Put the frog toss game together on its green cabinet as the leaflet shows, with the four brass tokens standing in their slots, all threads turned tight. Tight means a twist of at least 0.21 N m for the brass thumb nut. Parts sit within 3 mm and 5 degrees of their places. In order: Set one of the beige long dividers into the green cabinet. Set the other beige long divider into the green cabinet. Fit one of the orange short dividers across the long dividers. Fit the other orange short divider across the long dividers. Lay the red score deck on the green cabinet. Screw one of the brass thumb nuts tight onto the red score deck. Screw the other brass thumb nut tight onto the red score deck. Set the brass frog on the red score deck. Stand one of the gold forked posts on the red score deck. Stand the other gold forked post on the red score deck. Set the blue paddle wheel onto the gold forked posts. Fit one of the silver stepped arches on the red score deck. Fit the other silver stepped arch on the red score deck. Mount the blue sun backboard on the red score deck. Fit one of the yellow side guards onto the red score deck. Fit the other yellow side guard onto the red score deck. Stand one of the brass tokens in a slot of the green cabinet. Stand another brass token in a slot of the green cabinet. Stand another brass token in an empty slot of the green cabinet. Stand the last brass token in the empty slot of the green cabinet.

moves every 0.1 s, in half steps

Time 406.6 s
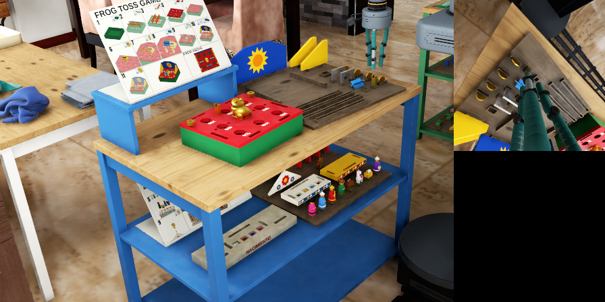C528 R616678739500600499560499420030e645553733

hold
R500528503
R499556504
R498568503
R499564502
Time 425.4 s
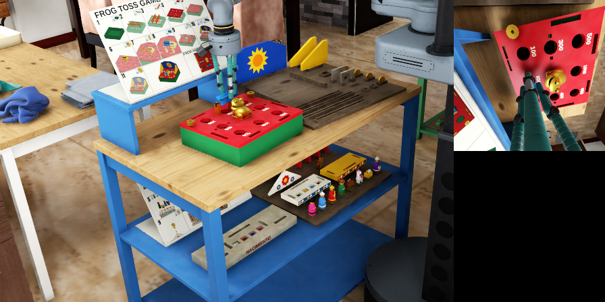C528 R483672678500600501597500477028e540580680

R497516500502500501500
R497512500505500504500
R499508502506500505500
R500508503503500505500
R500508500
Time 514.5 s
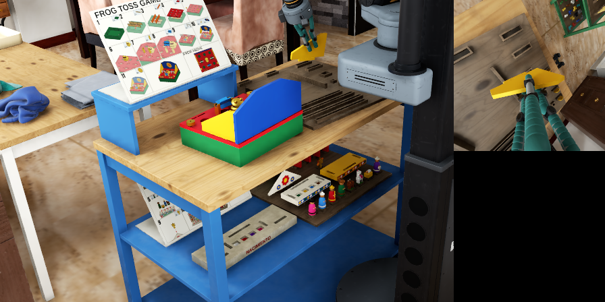C528 R562669776533591524559460570016e563566718

R460488399491532505500
R460488399492532504500
R460488402492532504500
R462488403492534504500
R462488403492534501500
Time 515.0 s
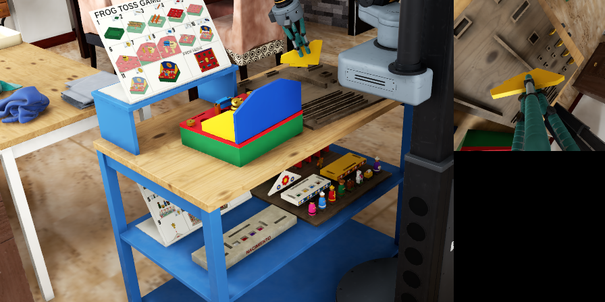C528 R552666750534594509579467552016e556558709

R462488403492532501500
R462490403493532499500
R462488403491534498500
R462488403492534497500
R461488405492532497500
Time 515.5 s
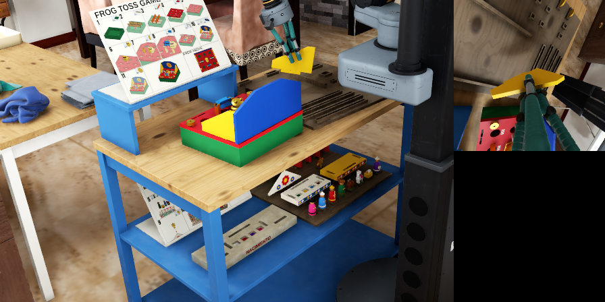C528 R542662724535593493591468527016e549554701

R460488402492530497500
R460486402494532495500
R462486400492532494500
R460486399492530494500
R460490399493530492500
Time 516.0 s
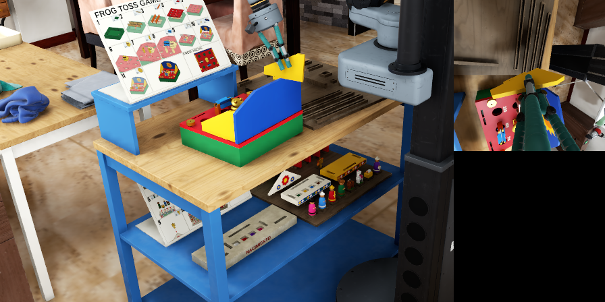C528 R531659698535591478593464502016e542551691

R460498402493528492500
R466518414493524492500
R474538433495520493500
R486548463495516496500
R494544488498510499500
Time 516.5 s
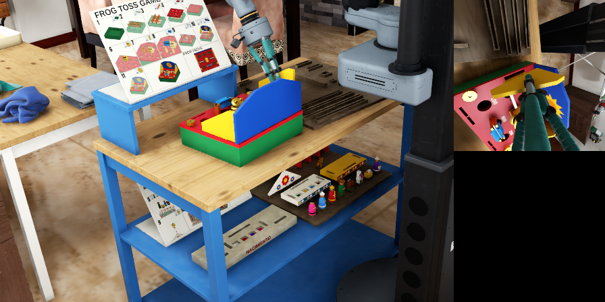C528 R523665678536587466589457485016e532556685

R500526500
hold
hold
R500500500
hold
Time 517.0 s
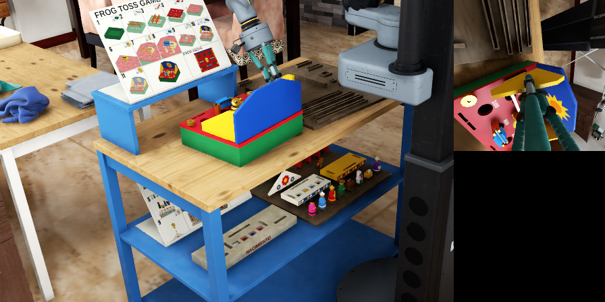C528 R523668678535587466589458483016e531558686

hold
hold
R508502493
R514506488500498500500
R512506492
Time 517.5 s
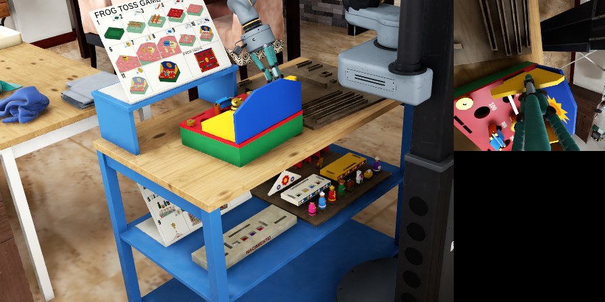C528 R525669676535587466589458484016e531558686

R502506497
R500510500
R499516502e502514504
R500518500
R500516500
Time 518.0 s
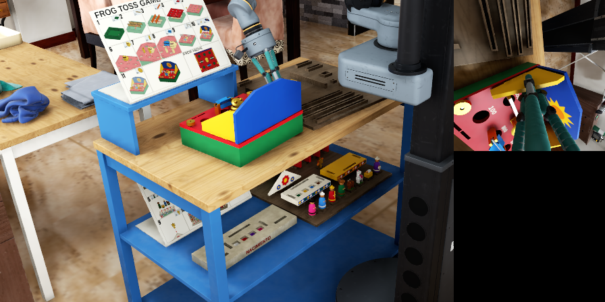C528 R525673676536587466589457484016e531560686

R500510500
hold
hold
R499506502500500500518
hold
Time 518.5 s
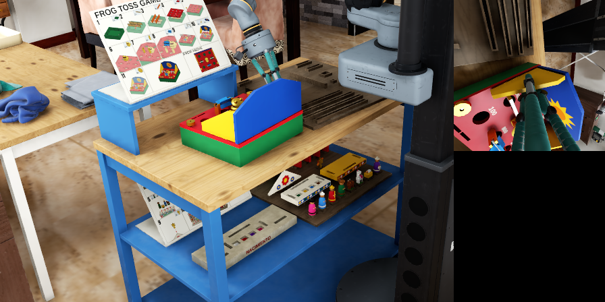C528 R525673676536587466589457484021e530561686

hold
hold
R501498498
hold
R500484500
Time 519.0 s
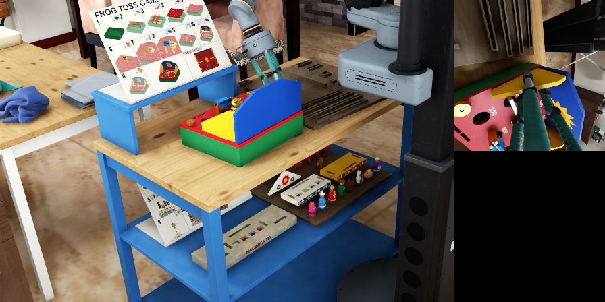C528 R525673676536587466589457484034e530561686

R500458500
R509434507500496503500
R528424520498488509500
R551440533497480513500
R573472550497476513500
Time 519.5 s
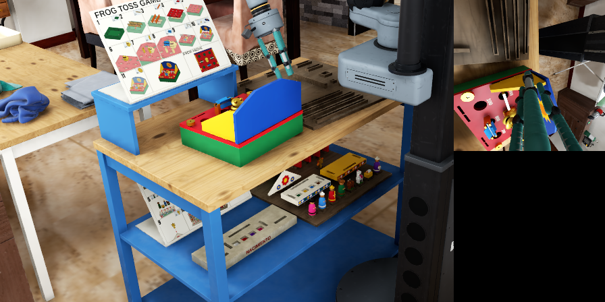C528 R532658681532590469593465494034e542548685

R584498559496472515500
R585512563498472516500
R587516561500470516494
R585516560500470516500
R584516559500470516500
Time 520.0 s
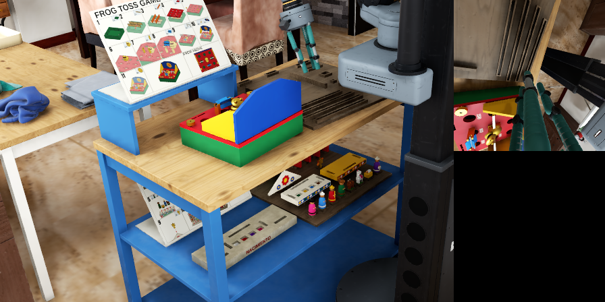C528 R553661696526593475596478518034e560543694

R582516560500468516500
R582516560502468514500
R582516558502468514500
R582516558504468514500
R582516558504468514500
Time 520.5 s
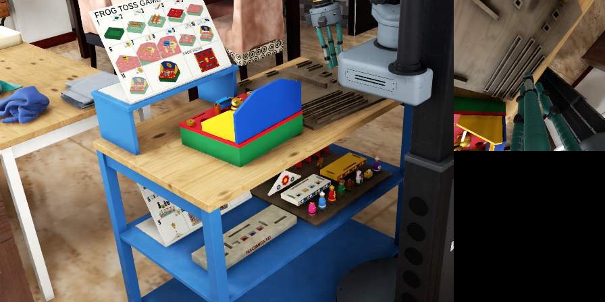C528 R578666713517597483587493548028e579542702

R582514558503468512500
R581514559503468512500
R582516560506468512500
R585516560507468511500
R585516560507468511500
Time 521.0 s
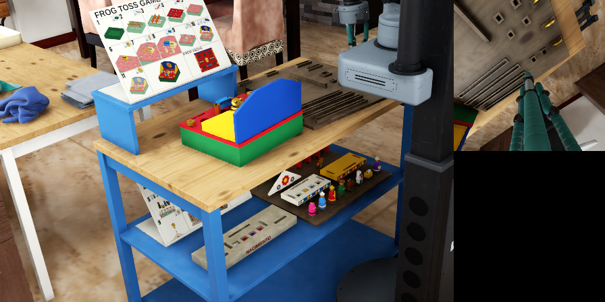C528 R600670729509599490570500572028e599544709

R585516560507468511500
R585520560507468511500
R584524559508468509500
R575536554508470506500
R559550544508474506500
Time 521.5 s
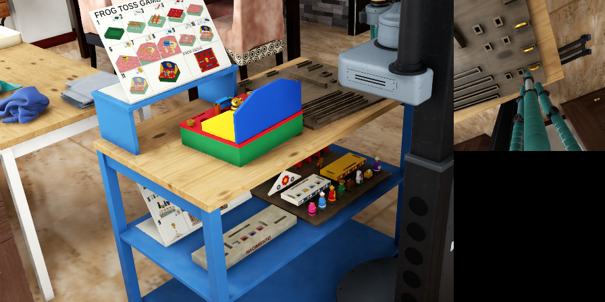C528 R621678744502600497546502589028e619551716

R539556528506482505500
R517552514503488502500
R502536504503494500500
R497516500503498500500
hold
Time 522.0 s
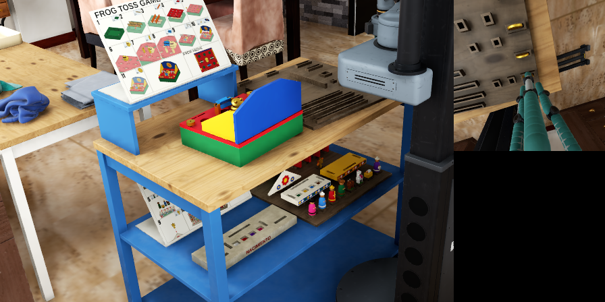C528 R625687747500600499539500592028e625560722

hold
hold
hold
hold
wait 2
R498500499
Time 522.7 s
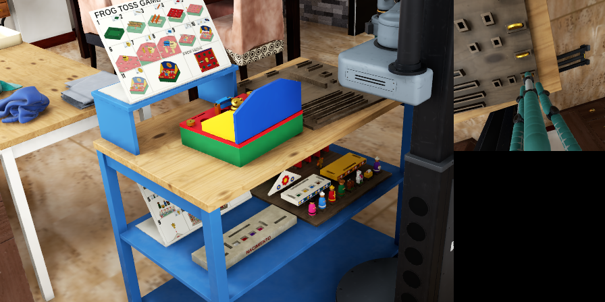C528 R625687746500600500539500592028e625559722

hold
hold
hold
R497510500499500502500
R496520499
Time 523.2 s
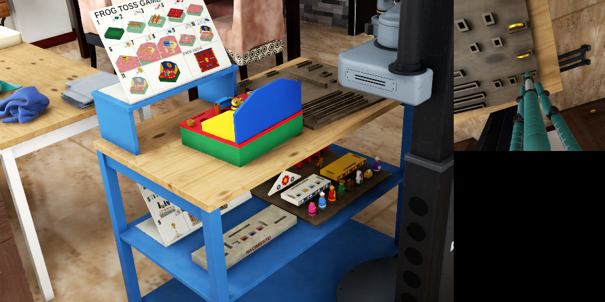C528 R624689746500600499540501592028e625560722

R498528499
R500530500
R500524500
R500514500500500500500
R500506500
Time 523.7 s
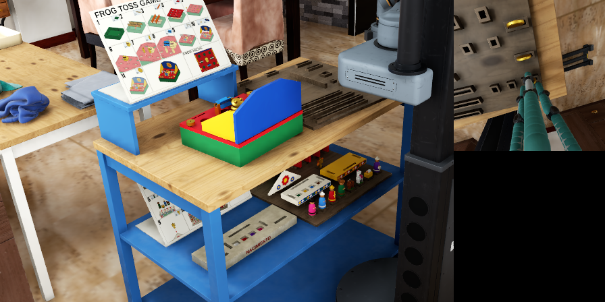C528 R624694746499600499540501592028e625565725

hold
hold
R500500500500500500472
hold
hold
hold
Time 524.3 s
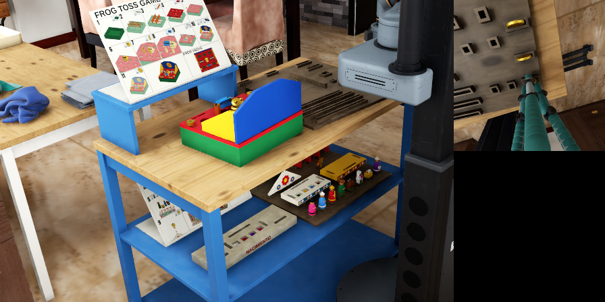C528 R624694746499600499540501592018e625566725

hold
hold
hold
hold
hold
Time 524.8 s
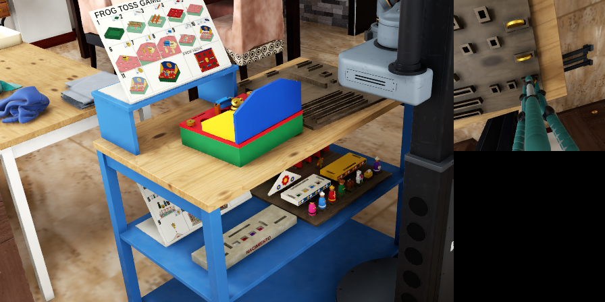C528 R624695746499600499540501592010e625566725

hold
R497470498
R488440493
R459432480500498500500
R431442465
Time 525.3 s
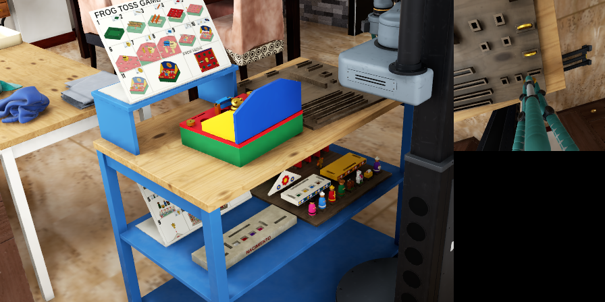C528 R619683743499600500539501592010e622557720

R411458457498498499500e436456465
R404474454497498500500
R403484451497498500500
R402486450499498502500
R401486452499496502500
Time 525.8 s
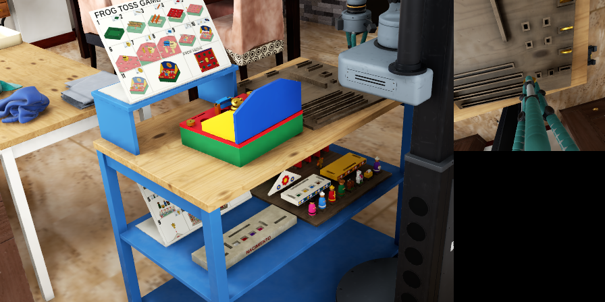C528 R593677731500600499537501593009e602548712

R401486452
R402486450
R401486452499498502500
R401488452499496502500
R402486453
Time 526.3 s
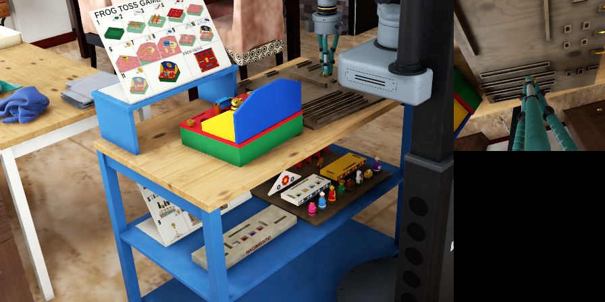C528 R566673718500600499535501594009e581544703

R403486451500496500500
R402486450
R402486450499498502500
R403486451499498502500
R402486453499496502500
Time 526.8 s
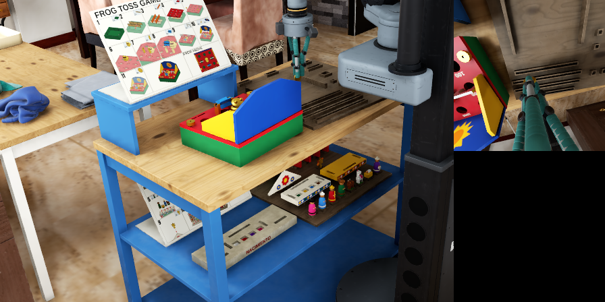C528 R540669705500600499532501595009e563542692

R402486453
R401486452500496500500
R403486451
R403486451
R402486453499498502500
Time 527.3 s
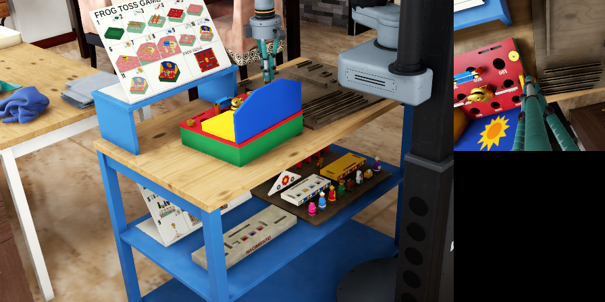C528 R514665692501600499530501595009e547543681

R402486453499496502500
R402486453
R403486451502496501500
R402484450
R403486451
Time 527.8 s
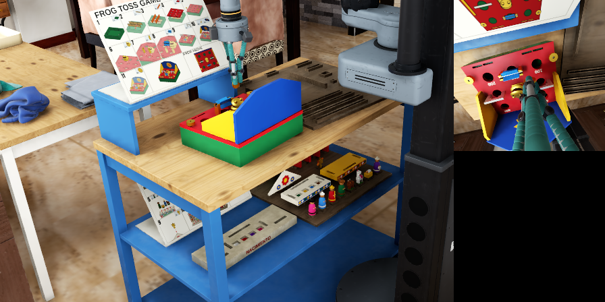C528 R487661679501600499527500596009e532548670

R402486453500498503500
R402490453500496503500
R402496453
R403510451502498501500
R410526456
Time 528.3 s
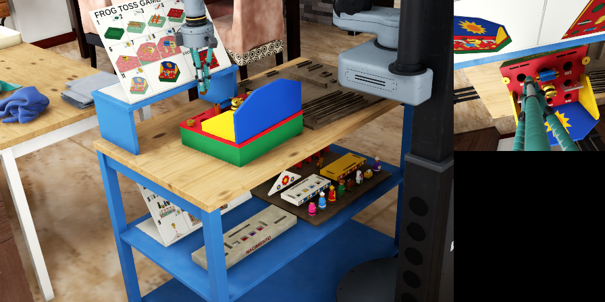C528 R462661666501600499525500597009e515559660

R431550468500498503500
R457568481
R479566494500498503500
R493552499
R499528502
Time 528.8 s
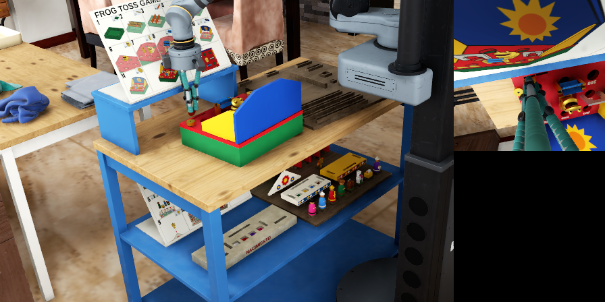C528 R453676663501600500524500597009e505574656

R500508500
hold
hold
hold
R504502501
R506504499
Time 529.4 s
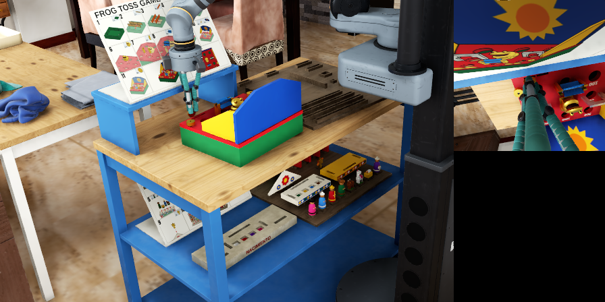C528 R454677663501600500524500597009e505574656

R504506501
R502508501
R500512500498498499500
R500516500
R500518500500500500500
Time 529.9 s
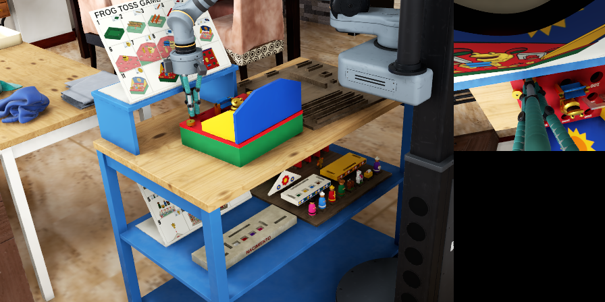C528 R454680663501600499523501597009e504576656

R500516500
R500510500
hold
hold
R500506500500500500512
